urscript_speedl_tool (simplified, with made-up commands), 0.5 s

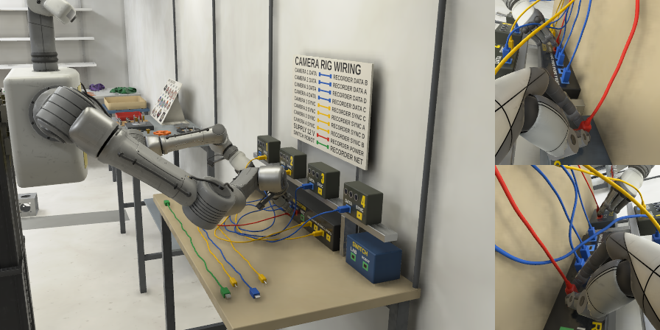R 143 609 1619, 58 77 26, -37 -4 93, 0, tips 17 41 134, 17 64 135, 7 49 67, -11 47 60. L 35 608 1914, 61 77 20, -35 4 94, 1, tips 16 -37 133, 18 -61 135, 7 -48 68, -11 -47 60. Base. Camera 652, 0 27 96, 100 0 0

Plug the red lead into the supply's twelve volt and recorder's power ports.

right: speedl(in_tool([0.010, 0.001, -0.010, 0.00, 0.00, 0.00]), a=5)
right: rq_move(254)
right: set_thumb([0.000, -0.001, 0.000])
right: set_index([0.000, 0.000, 0.000])
right: set_middle([0.000, 0.000, 0.000])
right: set_ring([0.000, 0.000, 0.000])
left: speedl(in_tool([0.008, 0.000, -0.009, 0.00, 0.00, 0.00]), a=5)
left: rq_move(255)
left: set_thumb([0.000, 0.000, -0.002])
left: set_index([0.000, 0.000, 0.000])
left: set_middle([0.000, 0.000, 0.000])
left: set_ring([0.000, 0.000, 0.000])
set_base([0.001, 0.000, -0.001])
